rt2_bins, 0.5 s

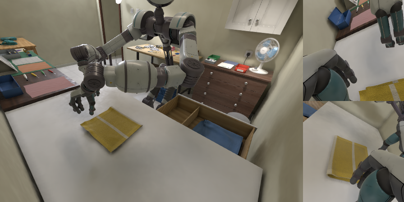R 710 -30 274, -1 0 -100, 28 96 0, 45, tips 21 25 153, 30 90 155, 6 91 155. L 851 127 280, 1 0 -100, -39 92 0, 45, tips 21 -25 153, 30 -91 155, 6 -91 154. Base. Camera 1072 745 736, -65 -52 -55, -65 75 5

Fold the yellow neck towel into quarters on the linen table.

0 113 189 102 127 128 186 159 128 128 128 128 128 128 128 128 128 123 99 102 128 128 80 159 128 128 128 128 128 128 128 128 128 128 128 128
